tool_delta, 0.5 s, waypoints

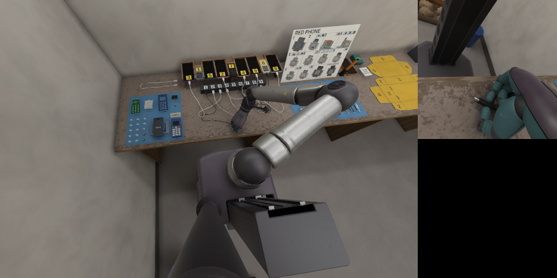R 187 799 384, 0 100 -1, -52 -1 -86, 3, tips 18 31 106, 19 55 107, 6 43 74, -10 40 66, -22 39 59. Base. Camera 794, 0 93 36, 100 0 0

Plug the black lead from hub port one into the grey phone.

R500497504501500500497t501510496i502493496m500500494r500500494l501501496 B500500500
